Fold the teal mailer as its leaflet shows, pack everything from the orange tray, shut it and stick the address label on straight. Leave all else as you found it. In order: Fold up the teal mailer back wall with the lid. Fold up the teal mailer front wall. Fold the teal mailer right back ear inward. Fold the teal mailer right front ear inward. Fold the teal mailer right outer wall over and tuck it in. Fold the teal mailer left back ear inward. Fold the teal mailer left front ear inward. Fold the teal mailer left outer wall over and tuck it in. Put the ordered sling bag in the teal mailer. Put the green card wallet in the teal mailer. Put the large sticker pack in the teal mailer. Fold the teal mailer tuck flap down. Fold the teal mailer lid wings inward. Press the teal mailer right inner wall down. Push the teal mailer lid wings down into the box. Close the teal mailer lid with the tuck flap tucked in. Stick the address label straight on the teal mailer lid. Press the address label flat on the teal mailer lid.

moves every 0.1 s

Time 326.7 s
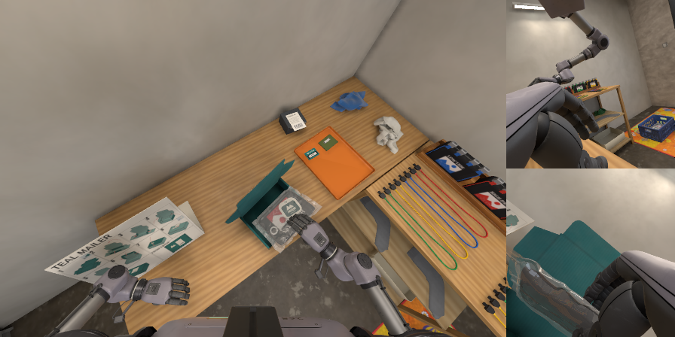C569 R538679259451568554451427548025t515519624i521559626m505559626r488558621l470555609e600623157 L431695191556575465417553484030t515476624i523430625m505431625r487431622l467429609e377605166 E500569

R500500500500501500500
hold
R499501500500500500500
R497508502499500499500t503525494l500499500
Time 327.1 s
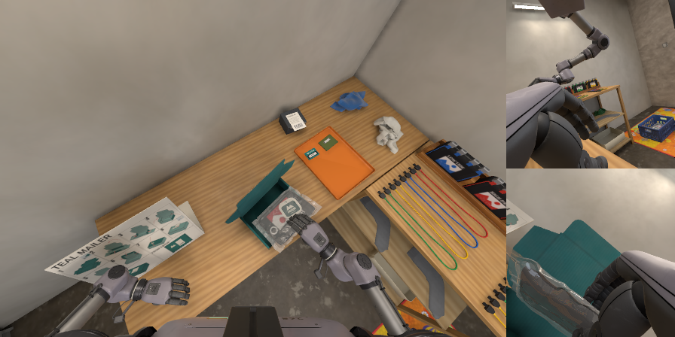C569 R538680259451568554451427548025t515519624i521559626m505559626r488559621l470555609e599624157 L431695191556575465417553484030t515476624i523430625m505431625r487431622l467429609e377605166 E500569

R495516505498500498500
R491521508497500497500
R489524510497500496500
R488523512497500496500
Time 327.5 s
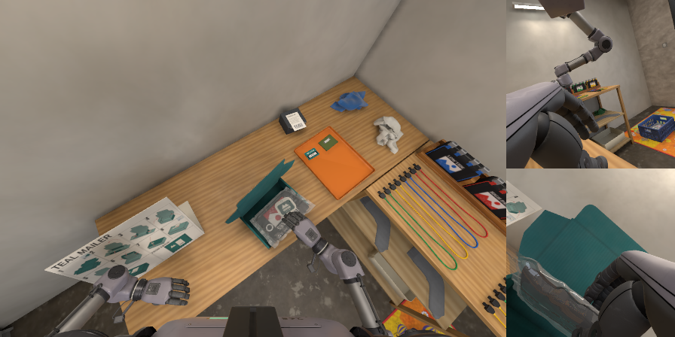C569 R535688262454572552449431551025t515519624i522559626m505559626r488558621l470554609e585632156 L431695191555576465417553484030t515476624i523430625m505431625r487431622l467429609e377605166 E500569

R489521512497500497500
R490517511498500498500
R490513510499500499500
R491510509
